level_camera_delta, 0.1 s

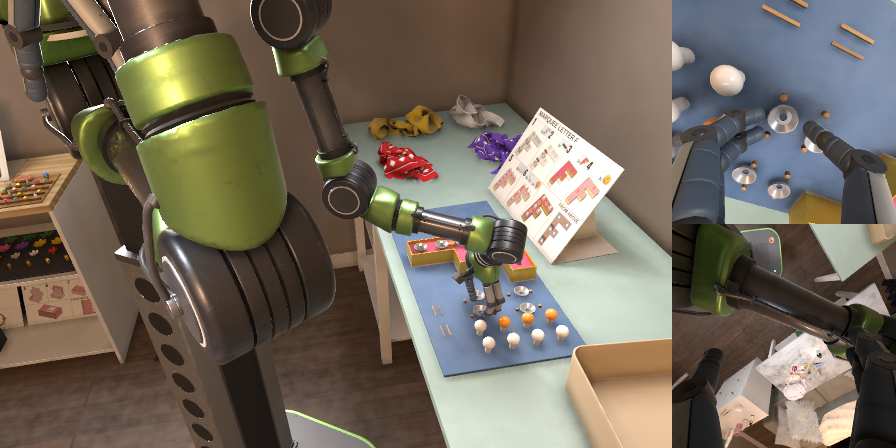R -220 137 429, 0 100 0, 89 0 -45, 126, tips 0 -75 146, 12 74 147, -12 74 147. L 264 896 942, 1 100 -2, -42 2 91, 39, tips 0 29 145, 12 -28 146, -12 -27 146. Base. Camera 1736, -5 56 83, 100 9 0

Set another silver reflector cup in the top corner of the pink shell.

R500500500 L500516500500500500499t500500500i500500500m500500500 B500500500
